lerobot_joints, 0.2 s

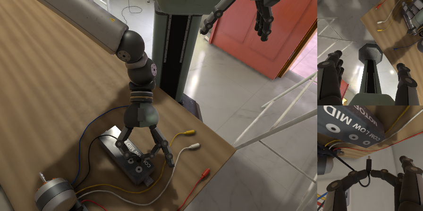R joints 102 42 -123 117 -40 -55 61, 647 -194 113, 82 -3 -57, 4 100 1, 5, tips 0 -15 131, 23 77 146, 0 8 131, -23 77 145. L joints 145 18 -108 112 -71 48 -86, 409 43 346, 0 0 -100, 0 -100 0, 126, tips 0 76 145, 23 -74 147, 0 -74 147, -23 -74 147. Torso joints 686. Base. Camera 878 -200 634, -61 10 -78, 7 100 7
{"right_j1.pos": 102.3, "right_j2.pos": 42.3, "right_j3.pos": -123.2, "right_j4.pos": 117.3, "right_j5.pos": -39.7, "right_j6.pos": -55.1, "right_j7.pos": 61.1, "right_grip.pos": 4, "right_thumb_x.pos": 0.0, "right_thumb_y.pos": -14.9, "right_thumb_z.pos": 131.4, "right_index_x.pos": 23.0, "right_index_y.pos": 76.7, "right_index_z.pos": 145.9, "right_middle_x.pos": 0.0, "right_middle_y.pos": 8.1, "right_middle_z.pos": 131.5, "right_ring_x.pos": -23.0, "right_ring_y.pos": 76.9, "right_ring_z.pos": 145.2, "left_j1.pos": 144.6, "left_j2.pos": 18.5, "left_j3.pos": -107.5, "left_j4.pos": 112.0, "left_j5.pos": -70.5, "left_j6.pos": 48.0, "left_j7.pos": -86.1, "left_grip.pos": 100, "left_thumb_x.pos": 0.0, "left_thumb_y.pos": 75.7, "left_thumb_z.pos": 144.9, "left_index_x.pos": 23.0, "left_index_y.pos": -74.0, "left_index_z.pos": 146.6, "left_middle_x.pos": 0.0, "left_middle_y.pos": -74.0, "left_middle_z.pos": 146.6, "left_ring_x.pos": -23.0, "left_ring_y.pos": -74.0, "left_ring_z.pos": 146.6, "t1.pos": 685.6, "forward.pos": 0.0, "left.pos": 0.0, "turn_left.pos": 0.0}

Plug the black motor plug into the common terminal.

{"right_j1.pos": 101.3, "right_j2.pos": 40.9, "right_j3.pos": -123.4, "right_j4.pos": 116.7, "right_j5.pos": -40.9, "right_j6.pos": -56.9, "right_j7.pos": 61.3, "right_grip.pos": 0, "right_thumb_x.pos": 0.0, "right_thumb_y.pos": -3.5, "right_thumb_z.pos": 124.2, "right_index_x.pos": 23.0, "right_index_y.pos": 76.6, "right_index_z.pos": 146.0, "right_middle_x.pos": 0.0, "right_middle_y.pos": -5.5, "right_middle_z.pos": 123.2, "right_ring_x.pos": -23.0, "right_ring_y.pos": 76.9, "right_ring_z.pos": 145.1, "left_j1.pos": 144.6, "left_j2.pos": 18.5, "left_j3.pos": -107.6, "left_j4.pos": 112.0, "left_j5.pos": -70.5, "left_j6.pos": 48.0, "left_j7.pos": -86.1, "left_grip.pos": 100, "left_thumb_x.pos": 0.0, "left_thumb_y.pos": 75.7, "left_thumb_z.pos": 144.9, "left_index_x.pos": 23.0, "left_index_y.pos": -74.0, "left_index_z.pos": 146.6, "left_middle_x.pos": 0.0, "left_middle_y.pos": -74.0, "left_middle_z.pos": 146.6, "left_ring_x.pos": -23.0, "left_ring_y.pos": -74.0, "left_ring_z.pos": 146.6, "t1.pos": 685.6, "forward.pos": 0.2, "left.pos": 0.0, "turn_left.pos": 0.0}
